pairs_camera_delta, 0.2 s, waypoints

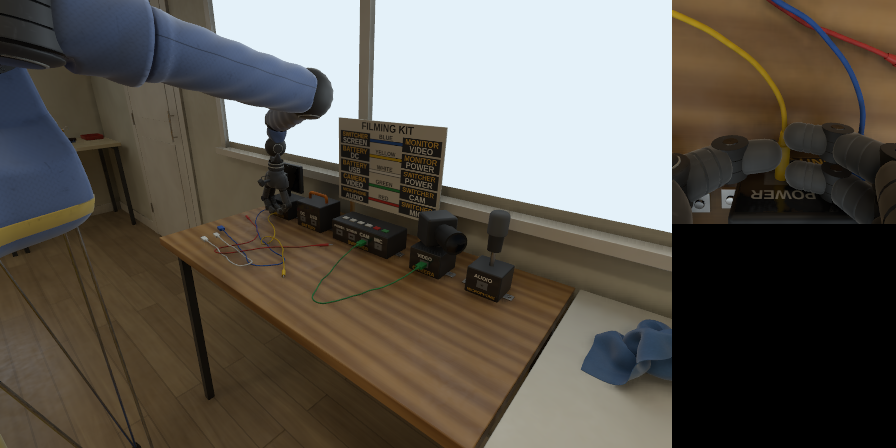R -233 -47 1443, -4 90 43, -73 -32 61, 1, tips 0 -13 160, 15 9 161, -15 12 160. Base. Camera 540, -1 -92 -38

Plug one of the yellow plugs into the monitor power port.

position x=+1 y=+0 z=+0 rotation rx=-0.3 ry=+0.4 rz=+0.3 grip=+1 thumb thumb_x=+0 thumb_y=-3 thumb_z=-3 index index_x=+0 index_y=+5 index_z=-2 middle middle_x=+0 middle_y=+3 middle_z=-1 | base forward=+0 left=+0 turn_left=+0.0
